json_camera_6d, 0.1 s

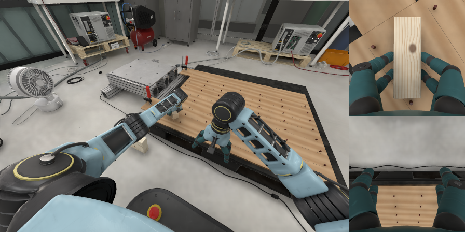R 146 131 485, 0 70 71, -88 -34 33, 112, tips 19 -66 131, 19 66 131, -19 66 131, -19 -66 131. L -13 -36 846, -19 31 93, 89 -35 30, 39, tips 19 28 130, 19 -27 131, -19 -27 131, -19 28 131. Camera 619, 0 -70 -71
{"right": {"position": [0.146, 0.131, 0.485], "rotation": [-0.474, 0.626, -0.619, -0.881, -0.336, 0.335], "gripper": 0.112, "thumb": [0.019, -0.066, 0.131], "index": [0.019, 0.066, 0.131], "middle": [-0.019, 0.066, 0.131], "ring": [-0.019, -0.066, 0.131]}, "left": {"position": [-0.013, -0.036, 0.846], "rotation": [-0.421, -0.882, 0.212, 0.887, -0.352, 0.300], "gripper": 0.039, "thumb": [0.019, 0.028, 0.130], "index": [0.019, -0.027, 0.131], "middle": [-0.019, -0.027, 0.131], "ring": [-0.019, 0.028, 0.131]}}

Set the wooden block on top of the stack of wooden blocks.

{"right": {"position": [0.146, 0.131, 0.484], "rotation": [-0.474, 0.627, -0.618, -0.881, -0.336, 0.334], "gripper": 0.112, "thumb": [0.019, -0.066, 0.131], "index": [0.019, 0.066, 0.131], "middle": [-0.019, 0.066, 0.131], "ring": [-0.019, -0.066, 0.131]}, "left": {"position": [-0.029, -0.052, 0.809], "rotation": [-0.468, -0.862, 0.194, 0.857, -0.389, 0.337], "gripper": 0.024, "thumb": [0.019, 0.013, 0.126], "index": [0.019, -0.003, 0.123], "middle": [-0.019, -0.004, 0.123], "ring": [-0.019, 0.004, 0.123]}}
